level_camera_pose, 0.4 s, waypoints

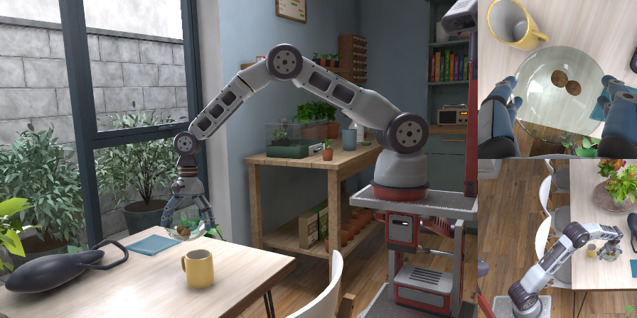R -177 382 1137, -5 99 -12, -95 0 31, 126, tips 19 -71 147, 18 77 144, -18 76 143, -18 -69 146. Camera 513, -1 16 99, 100 5 0
R456595534495599488405500531126t500500500i500500500m500500500r500500500

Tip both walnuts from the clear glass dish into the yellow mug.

R459593527499600500400499503117t498531505i501456506m501466507r501537506
